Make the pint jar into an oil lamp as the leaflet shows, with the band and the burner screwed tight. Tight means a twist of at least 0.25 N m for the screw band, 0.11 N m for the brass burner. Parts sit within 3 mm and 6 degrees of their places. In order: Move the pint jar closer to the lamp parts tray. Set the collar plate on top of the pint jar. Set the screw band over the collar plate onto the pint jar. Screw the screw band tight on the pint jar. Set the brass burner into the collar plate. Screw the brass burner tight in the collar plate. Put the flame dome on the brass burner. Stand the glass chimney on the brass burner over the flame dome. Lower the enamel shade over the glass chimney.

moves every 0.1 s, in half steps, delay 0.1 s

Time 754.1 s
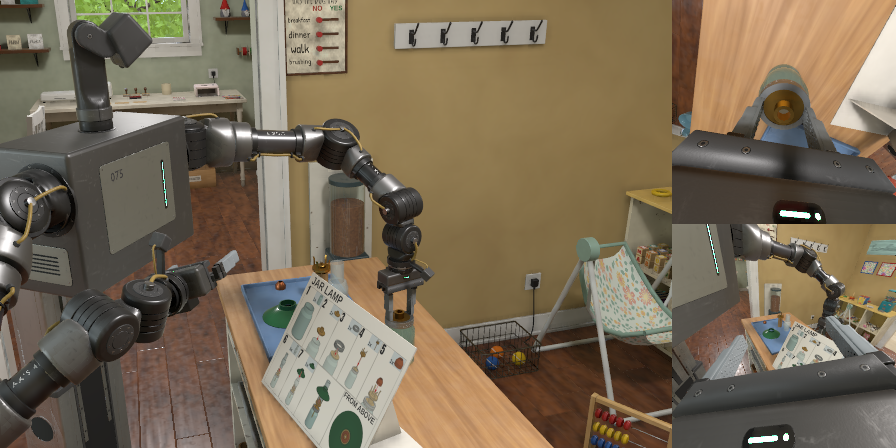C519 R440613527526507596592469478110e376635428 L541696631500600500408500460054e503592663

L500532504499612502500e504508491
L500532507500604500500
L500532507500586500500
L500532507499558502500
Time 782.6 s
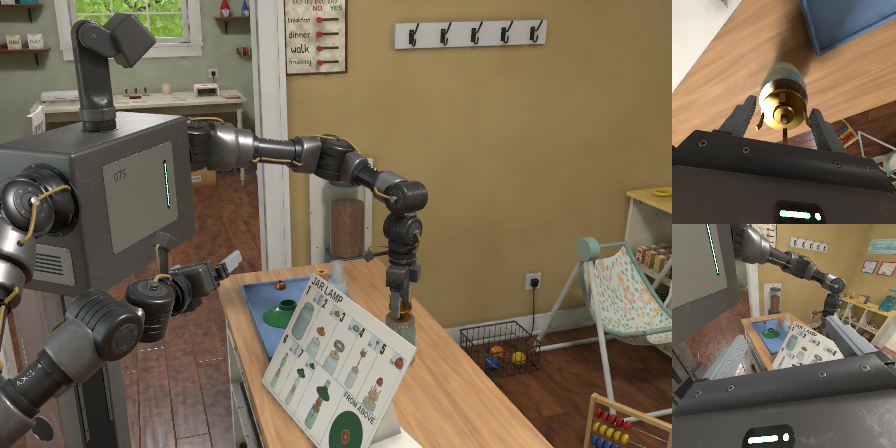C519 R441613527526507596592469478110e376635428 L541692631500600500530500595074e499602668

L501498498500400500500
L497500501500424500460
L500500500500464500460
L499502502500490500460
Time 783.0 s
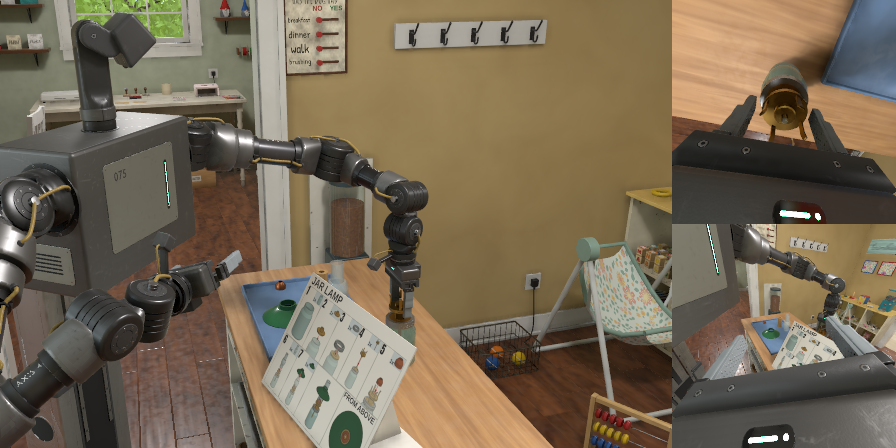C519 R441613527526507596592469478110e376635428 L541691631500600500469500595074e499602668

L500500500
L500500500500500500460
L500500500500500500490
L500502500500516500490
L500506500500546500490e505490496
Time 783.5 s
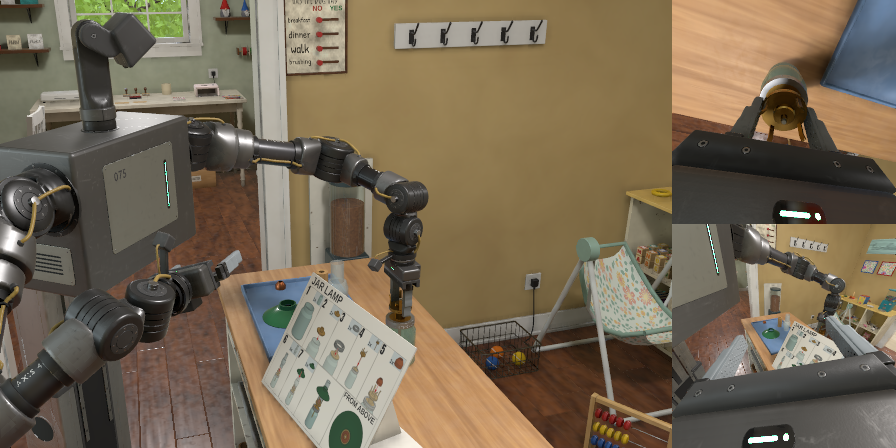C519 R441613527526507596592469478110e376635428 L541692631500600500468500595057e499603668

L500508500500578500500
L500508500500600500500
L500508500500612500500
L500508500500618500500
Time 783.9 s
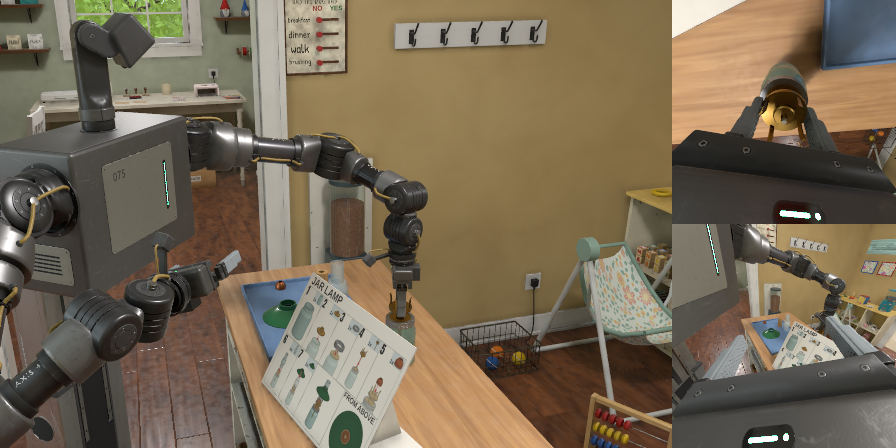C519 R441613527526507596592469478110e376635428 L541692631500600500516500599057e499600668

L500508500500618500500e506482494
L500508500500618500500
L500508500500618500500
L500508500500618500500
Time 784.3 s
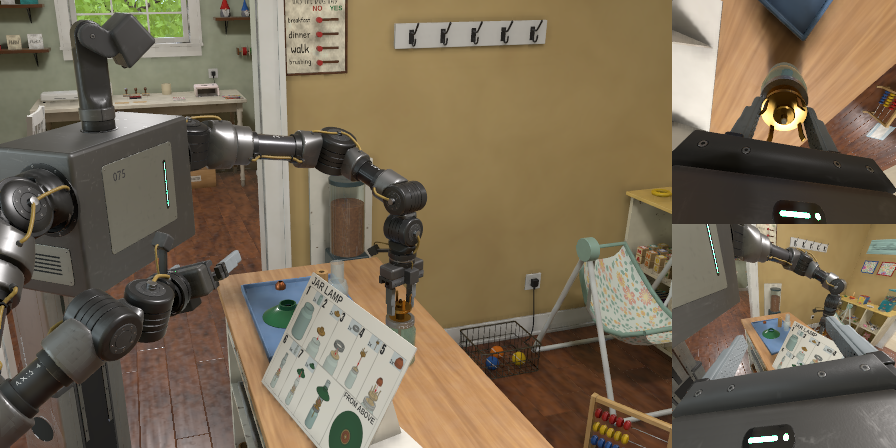C519 R441613527526507596592469478110e376635428 L541692631500600500584500554057e501597667

L502508501500618500500
L502508501500620500500e504482493
L502508501498618499500e506484494
L502508501498618499500e506482494
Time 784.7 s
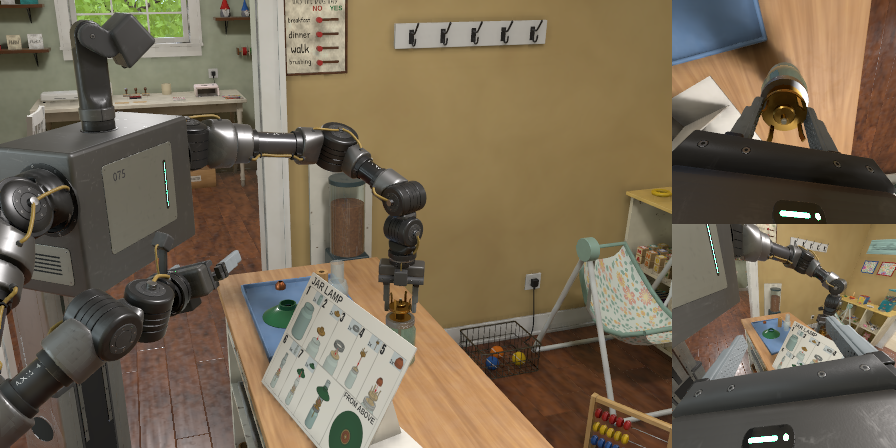C519 R441613527526507596592469478110e376635428 L541692631500600500596500472057e501594666

L502508501498618499500
L502508501498618499500
L502508501500618500500
L502508501498620499500
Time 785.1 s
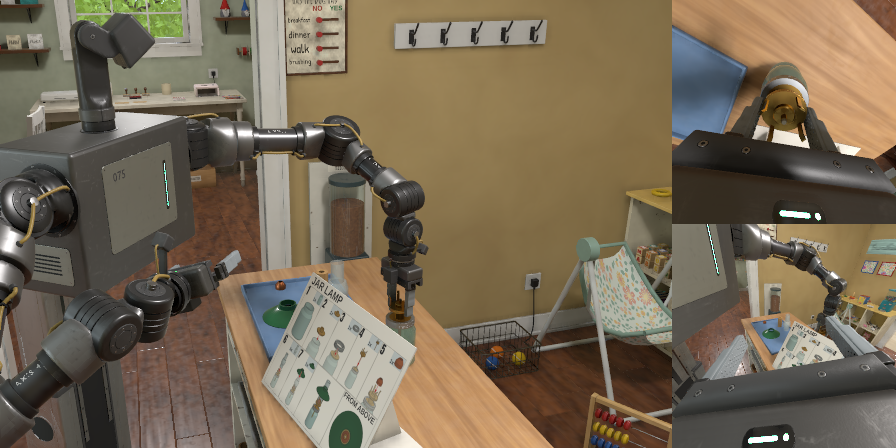C519 R441613527526507596592469478110e376635428 L541692631500600500544500410057e502590665

L502510501498620499500
L501512498498618499500
L501514498500618500500e503500492
L500516500500618500500e502508497
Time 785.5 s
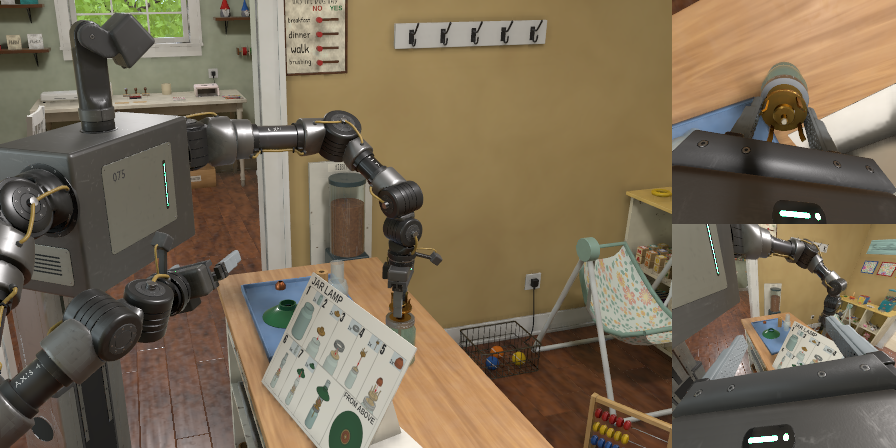C519 R441613527526507596592469478110e376635428 L541692631500600500461500408057e503586663

L500516500499618502500e501512498
L500518500499618502500e499508497
L501518498499620502500e500510496
L501516498500620500500e500506496
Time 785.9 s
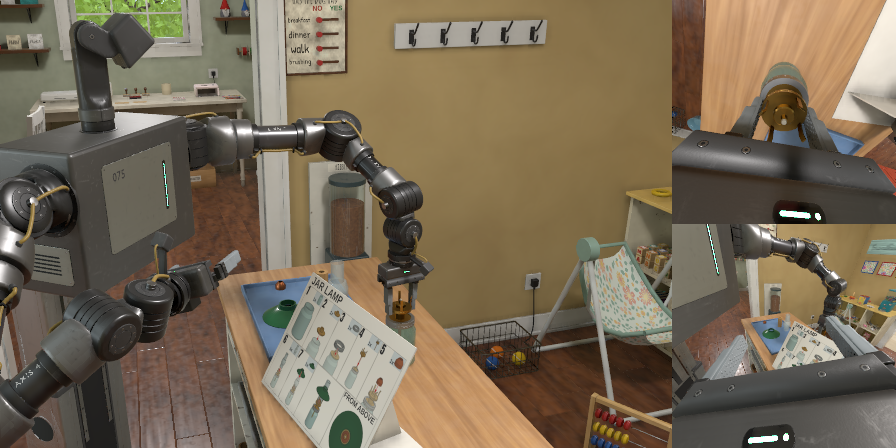C519 R441613527526507596592469478110e376635428 L541692631500600500406500467057e503587663

L500516500500608500500e500502496
L499514502499588502500e504492491
L498514503499558502500e505496492
L499514502500528500500
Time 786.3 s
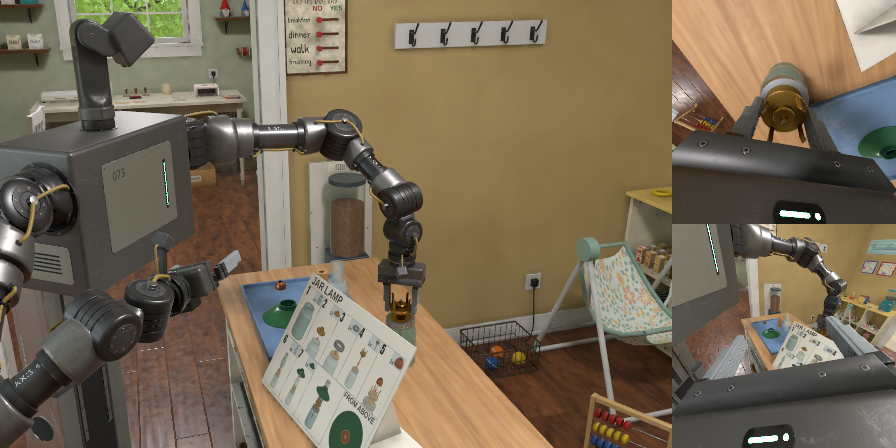C519 R441613527526507596592469478110e376635428 L541693630500600500408501540057e504585662

hold
hold
hold
L500506504
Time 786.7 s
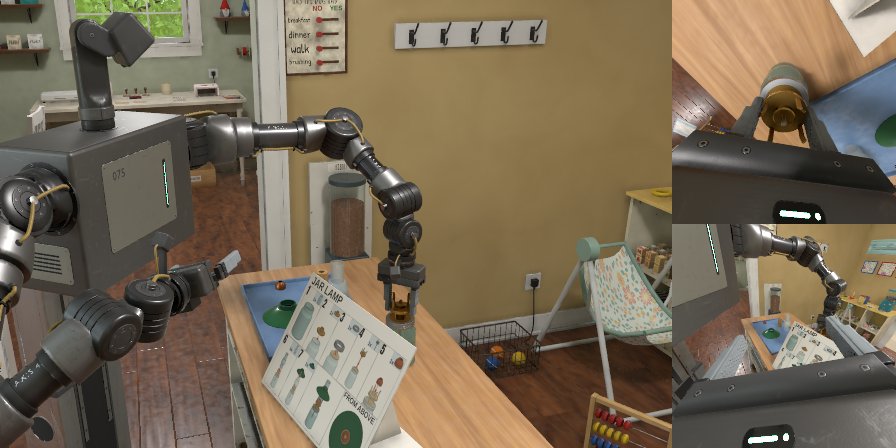C519 R441613527526507596592469478110e376635428 L541693630501600500414501550057e504585662

L500502504501502503517
hold
L498500503
hold
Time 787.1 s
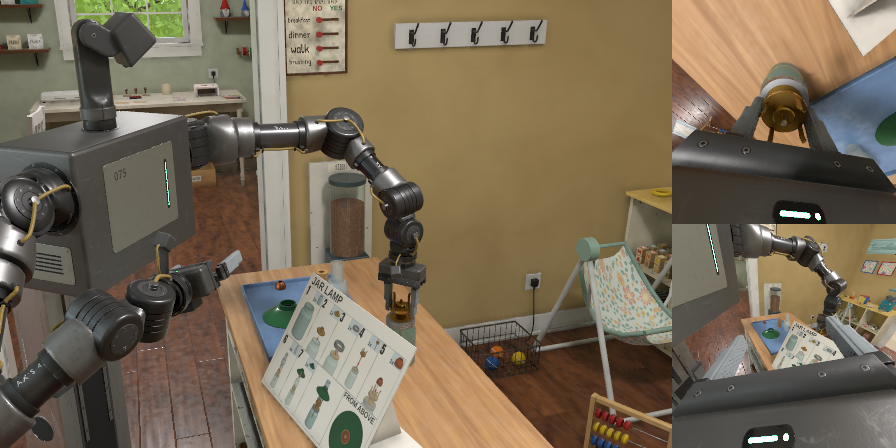C519 R441613527526507596592469478110e376635428 L541693630500600499414500551057e504585662

hold
hold
hold
hold
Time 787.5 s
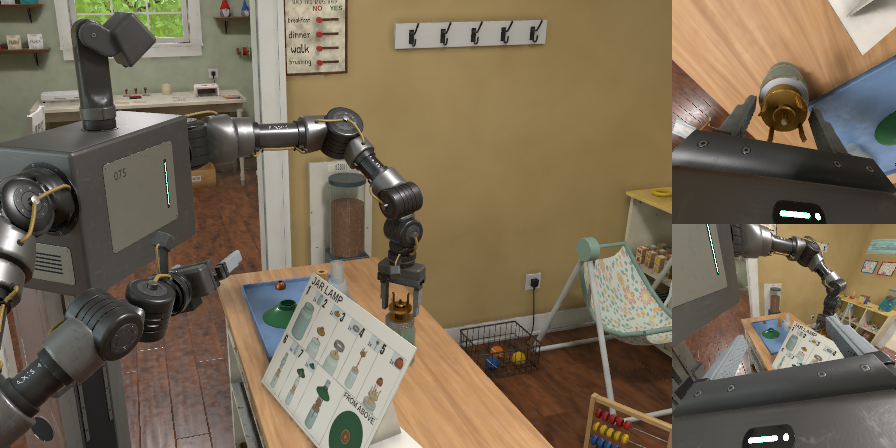C519 R441613527526507596592469478110e376635428 L541693631500600500414500551074e504585662

hold
hold
L500468500
L500436500
L499414502
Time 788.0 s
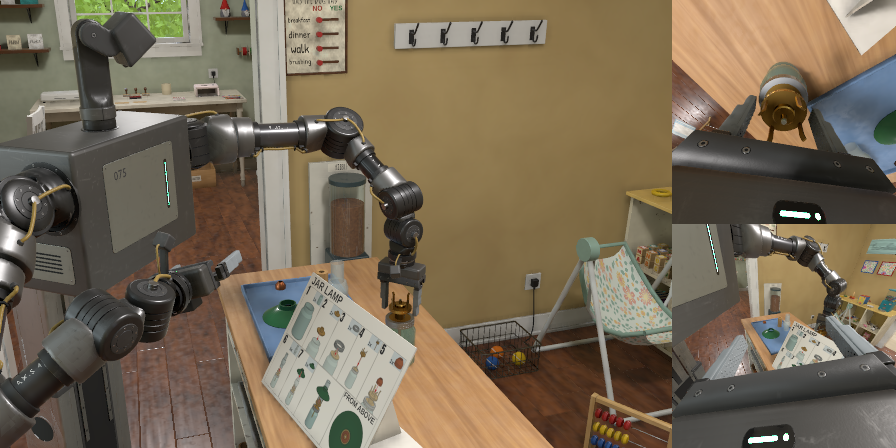C519 R441613527526507596592469478110e376635428 L541691631499600500414499551074e504583662

L491414506500500500480
L470428521500494500500
L448452540500488500500e462486570
L424482563500482500500e445508596
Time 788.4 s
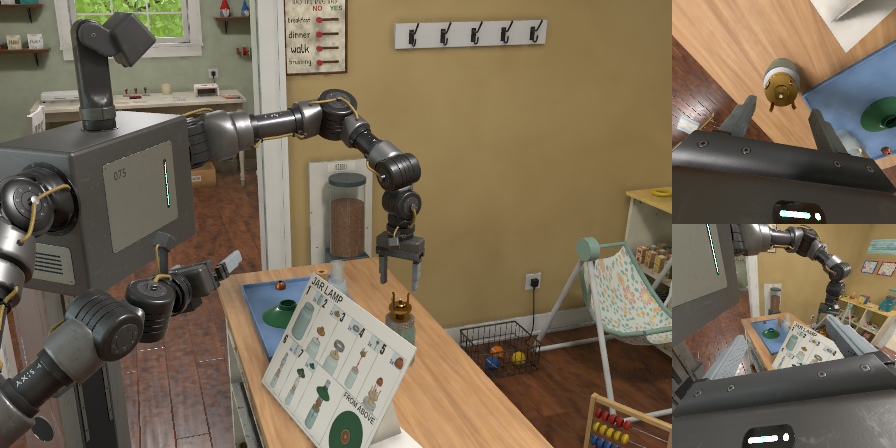C519 R441613527526507596592469478110e376635428 L540675632500600500414500551074e500573669

L407508578500478500500e434518603
L401524584500478500500
L399534583501478503500e420538594
L405534584501478503500
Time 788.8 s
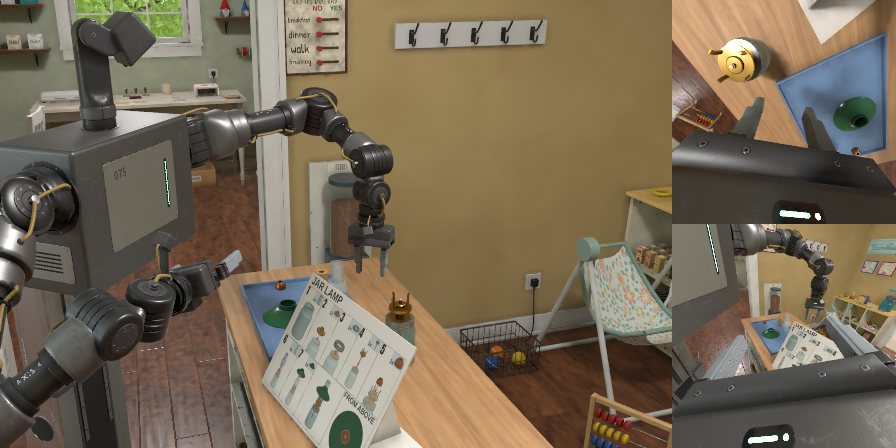C519 R441613528526507596592469478110e376635428 L521674647501600500407501537054e487576690

L408534588502476501500
L413534591500476500500
L413536594500476500500
L416536601500476500500
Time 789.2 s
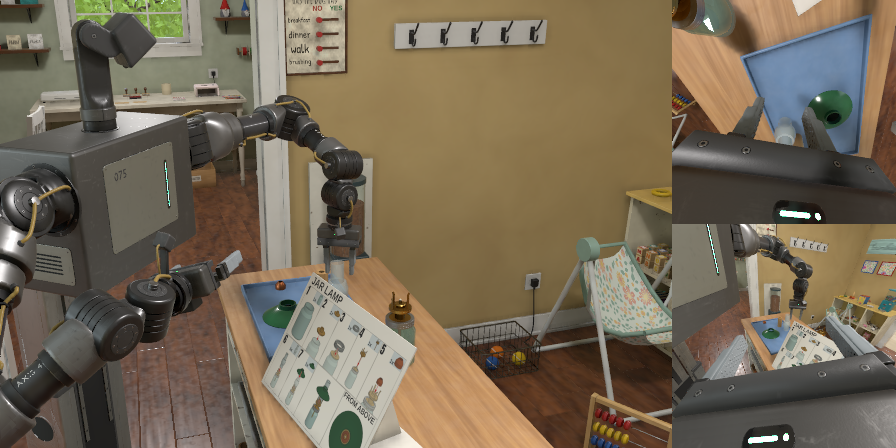C519 R442613527526507596592469478110e376635428 L503680663500600500403500523054e467584707

L421534601500478500500
L427534603500478500500
L430534605502476501500
L432534609502476501500
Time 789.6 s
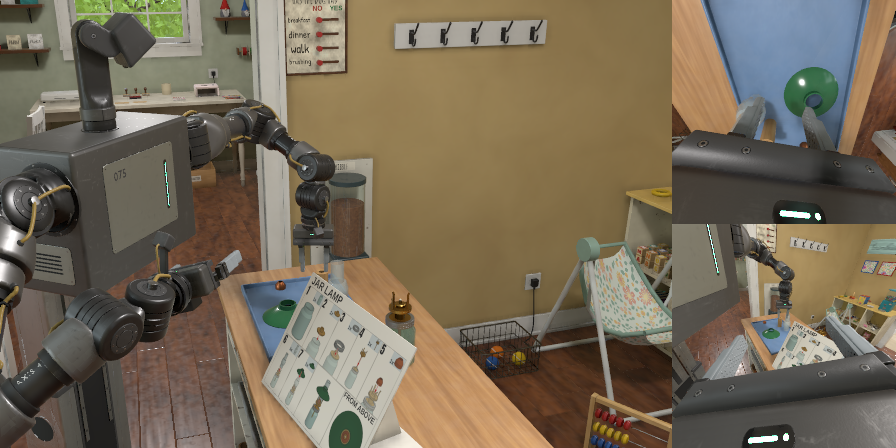C519 R441613527526507596592469478110e376635428 L486687684500600500400500506054e442588718

L437534609500478500500
L442534612500478500500
L444536616500476500500e461478506
L447538616501476498500e493462503
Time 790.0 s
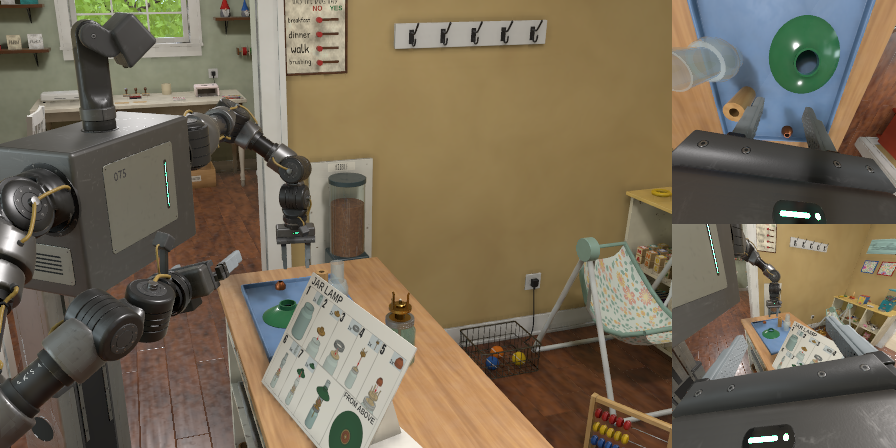C519 R441613527526507596592469478110e376635428 L471695710500600500401500487054e425588722

L452540612501478498500e524464496
L459548600501482498500e549484494
L467556581502484501500e571506489
L478560552502490501500e583520482
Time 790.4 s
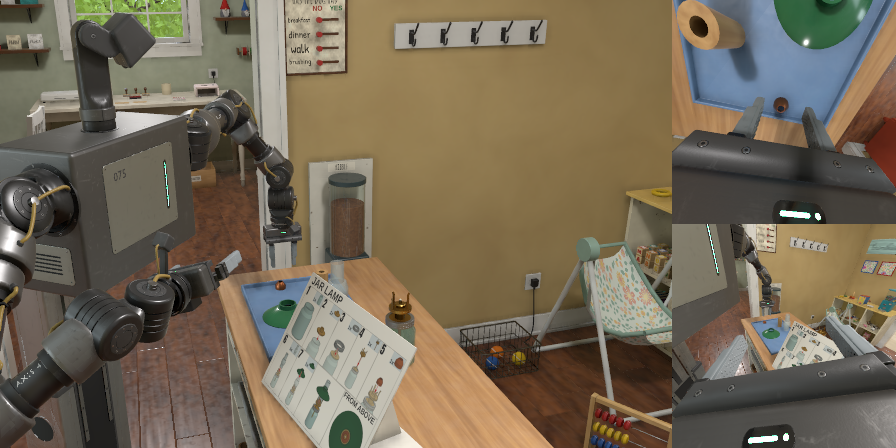C519 R441613527526507596592469478110e376635428 L460704733500600500404500471054e428582721

L489558528501494498500e588530478
L496536509501498498500e559524483
hold
hold
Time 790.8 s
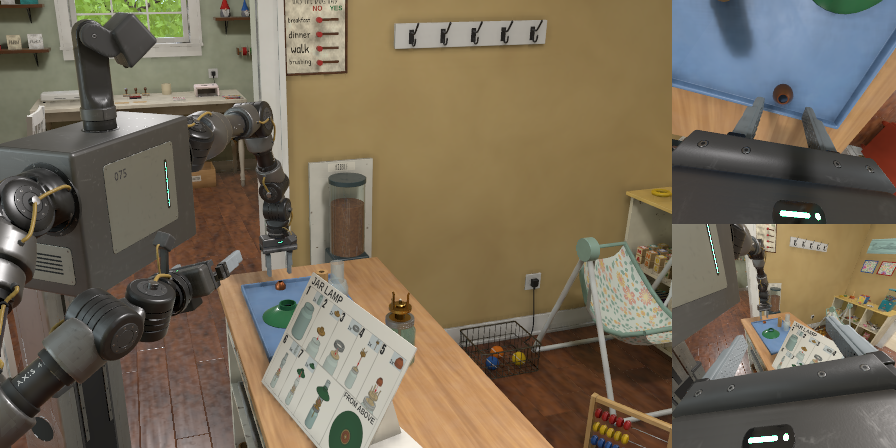C519 R442613527526507596592469478110e376635428 L457715740500600500406500467054e444587718

hold
hold
L503518499
L503534499
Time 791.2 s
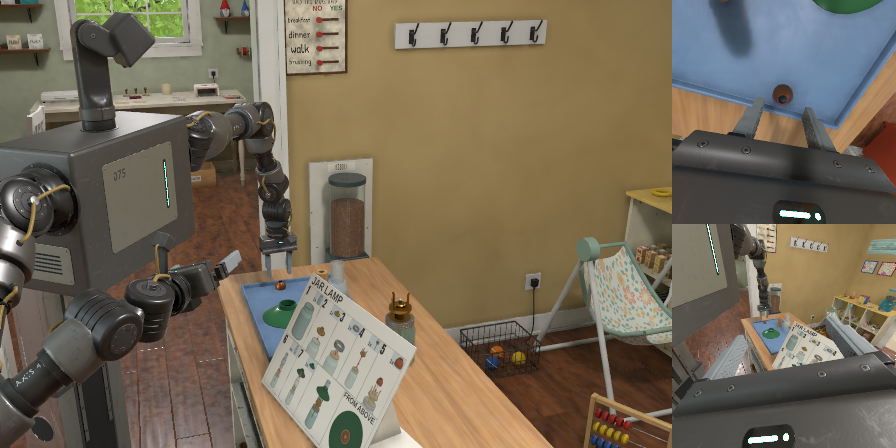C519 R441613527526507596592469478110e376635428 L457715740500600501406500467054e444587718

L504538498
L501536498
L498534499498500499500
L497530498e512536489
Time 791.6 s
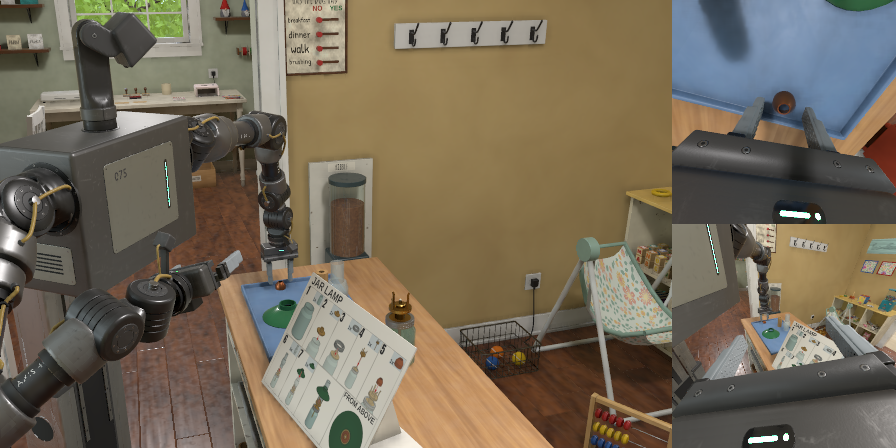C519 R442613527526507596592469478110e376635428 L458722740500600500406500467054e453594714

L498518499e500520496
hold
hold
hold
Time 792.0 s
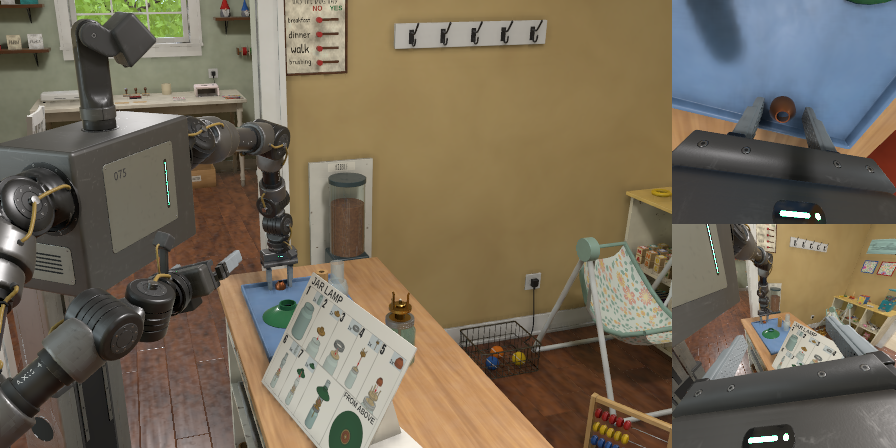C519 R441613527526507596592469478110e376635428 L458727740500600500406500467054e455599712

hold
L500500500500500500493
hold
hold
L499500502500500500493
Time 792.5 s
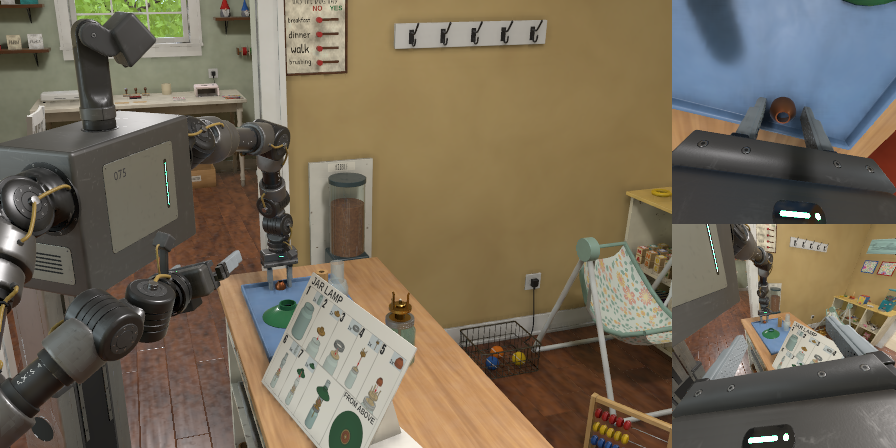C519 R441613527526507596592469478110e376635428 L458727740501600500406500467047e455599712

hold
L500498500500500500493
hold
L500500500500500500493
